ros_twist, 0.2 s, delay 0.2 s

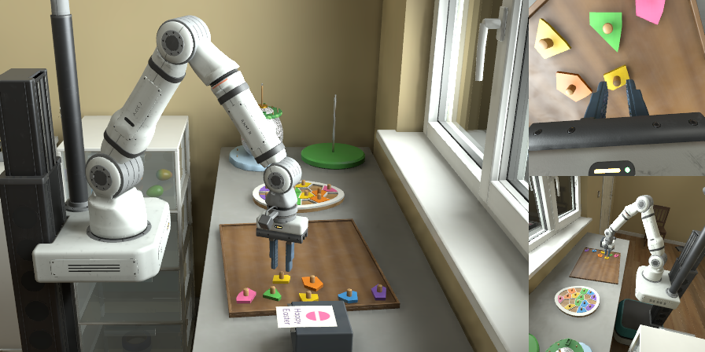R 473 -187 53, 0 0 -100, -93 37 0, 25. Camera 407 -1610 809, 2 94 -35, 100 -2 0

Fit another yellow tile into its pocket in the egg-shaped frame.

twist: {linear: {x: 0.001, y: 0.000, z: -0.036}, angular: {x: 0.00, y: 0.00, z: 0.00}}
gripper: {position: 0.025}
